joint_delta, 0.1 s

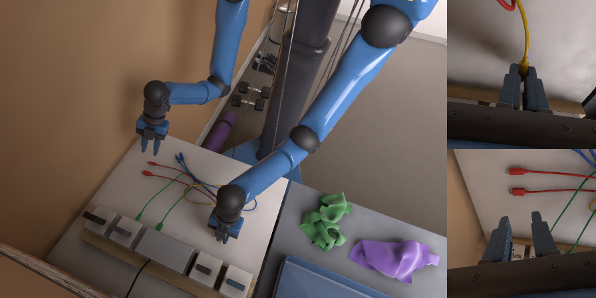R joints 11 4 121 0 -105 -32, 493 -295 884, 34 -6 -94, -34 92 -18, 30. L joints -18 26 74 -4 -91 25, 602 63 789, 17 2 -99, -13 99 0, 11. Torso joints 636. Base. Camera 841 174 1656, -51 -27 -82, -50 87 3

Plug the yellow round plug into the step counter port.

L499490492500518503489 B500500500
